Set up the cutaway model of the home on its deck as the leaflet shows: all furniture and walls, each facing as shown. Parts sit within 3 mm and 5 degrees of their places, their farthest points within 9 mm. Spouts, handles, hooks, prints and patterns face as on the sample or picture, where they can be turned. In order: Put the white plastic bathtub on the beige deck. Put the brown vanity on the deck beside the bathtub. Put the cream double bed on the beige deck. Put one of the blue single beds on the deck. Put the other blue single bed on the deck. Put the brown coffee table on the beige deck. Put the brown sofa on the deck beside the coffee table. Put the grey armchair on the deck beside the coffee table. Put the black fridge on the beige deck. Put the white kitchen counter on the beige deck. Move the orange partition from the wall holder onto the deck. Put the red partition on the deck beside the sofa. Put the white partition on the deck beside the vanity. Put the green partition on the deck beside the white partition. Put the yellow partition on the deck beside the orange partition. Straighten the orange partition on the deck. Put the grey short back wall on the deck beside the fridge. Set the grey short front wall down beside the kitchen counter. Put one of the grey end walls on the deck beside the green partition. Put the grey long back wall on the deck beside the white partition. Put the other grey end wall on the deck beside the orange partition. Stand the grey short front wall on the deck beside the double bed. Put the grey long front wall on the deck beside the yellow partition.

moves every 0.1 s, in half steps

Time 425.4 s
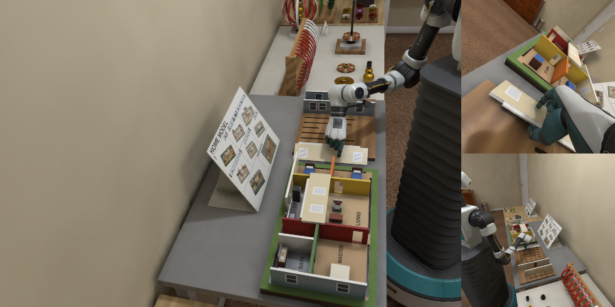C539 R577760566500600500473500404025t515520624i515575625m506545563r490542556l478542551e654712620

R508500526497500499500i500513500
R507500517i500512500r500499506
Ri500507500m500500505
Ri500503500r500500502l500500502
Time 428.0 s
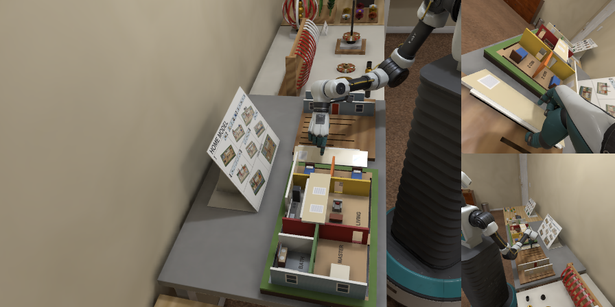C539 R561754568501600502474502403042t515508624i515585625m506544574r490541566l478540559e639709619

hold
hold
Rt500499500i500502500m500500502
Rt500494501i502508501m499501515
Rt500488501i505511501m499518538
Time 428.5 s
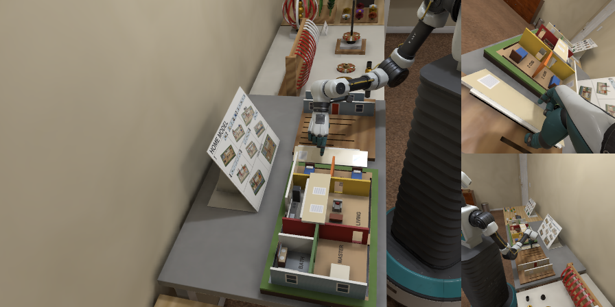C539 R561754568501600502474502403049t515504625i516591626m505543585r490541566l478540559e639709619

Rt500484499i506516499m500549546
Rt501488498i506510499m501557532
Rt500492498i504507499m501543511
Rt500496499m501518500
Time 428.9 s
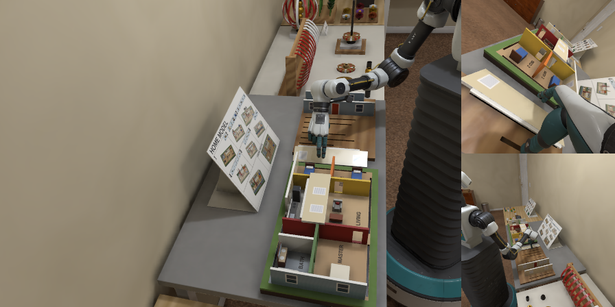C539 R561754568501600502474502403096t515489623i523604625m506602626r490541566l478540559e639709619

Rm500507499
hold
hold
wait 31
R504498492503502501500t500513501i500492500m500491500
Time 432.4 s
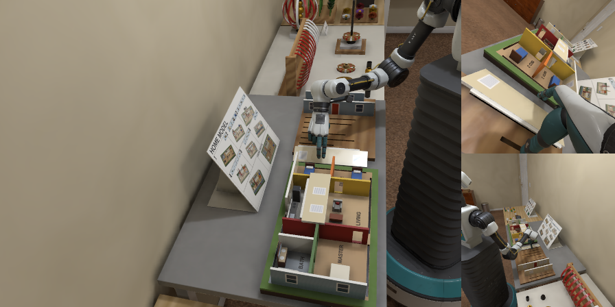C539 R561754568501600502474502403096t515488623i523604625m506606625r490541566l478540559e639709619

R508496487506502498500t500517501i500488500m500487500
R510496483506500498500t500514501i500488500m500488500
R509496484506500498500t500512500i500489500m500488500
R511498485506500498500t500507500i500494500m500488500
